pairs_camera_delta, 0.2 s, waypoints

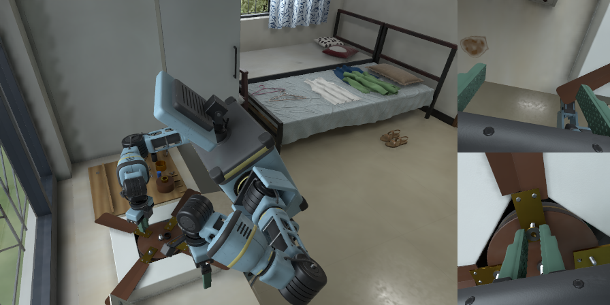R -332 291 1277, -1 81 58, 37 -54 76, 16. L -81 317 910, 0 81 58, -39 -54 75, 110. Base. Camera 1089, 0 -82 -58

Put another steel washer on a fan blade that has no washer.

R: position x=-1 y=+3 z=+2 rotation rx=+0.1 ry=+0.0 rz=+0.0 grip=-8 | L: position x=+0 y=+0 z=+0 rotation rx=-0.3 ry=-0.2 rz=+0.1 | base forward=+0 left=+0 turn_left=+0.0
